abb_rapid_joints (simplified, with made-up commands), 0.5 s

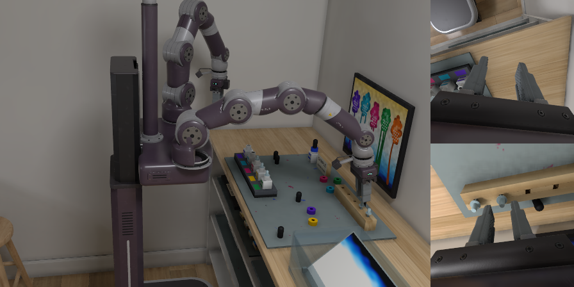R joints 9 60 5 58 2 47 -11, 636 -276 102, 18 0 -98, 0 100 0, 30. L joints 45 -3 23 121 0 38 -72, 256 386 204, 0 0 -100, 45 89 0, 46. Torso joints 702. Base. Camera -152 -1610 898, 18 90 -40, 98 -18 4
T_ROB_R: MoveAbsJ [9.4,59.7,5.4,57.6,2.5,47.1,-11.0], v10, fine, tool0;
T_ROB_R: g_MoveTo 29.7;
T_ROB_L: MoveAbsJ [45.4,-2.6,23.4,120.9,0.0,38.1,-72.3], v10, fine, tool0;
T_ROB_L: g_MoveTo 46.3;
Set_torso [701.7];
Set_base [0.0,0.0,0.0];

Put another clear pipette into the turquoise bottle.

T_ROB_R: MoveAbsJ [9.2,61.4,6.1,57.0,2.5,45.3,-11.0], v40, fine, tool0;
Set_base [0.1,0.1,0.0];
